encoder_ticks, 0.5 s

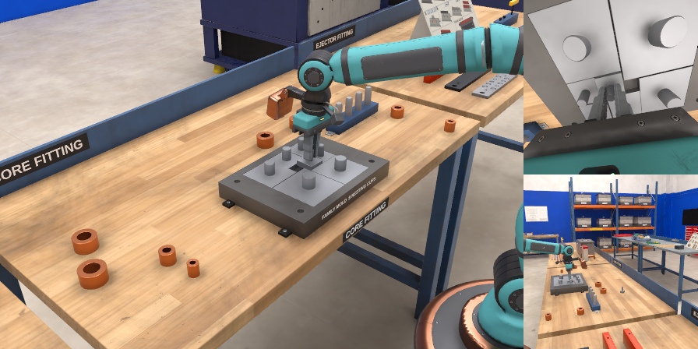R joints -23 -4 106 1 74 24, 581 225 934, 5 3 -100, 2 100 4, 14. Camera -150 1231 1619, 57 -64 -51, -75 -66 -2
1786,2006,3259,2057,2889,2322,14

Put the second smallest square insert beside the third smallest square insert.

1779,2023,3256,2042,2910,2332,0
